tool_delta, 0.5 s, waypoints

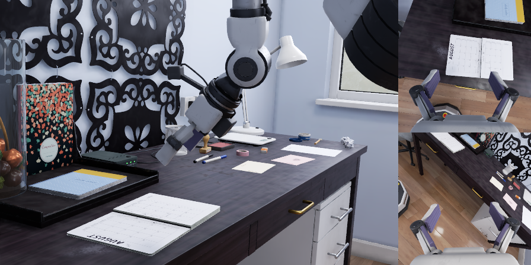R 656 108 1195, -86 51 9, -15 -42 89, 96. L -37 185 893, -55 78 30, 39 -7 92, 96. Camera 1112, 1 16 99, 100 -5 0

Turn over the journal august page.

done
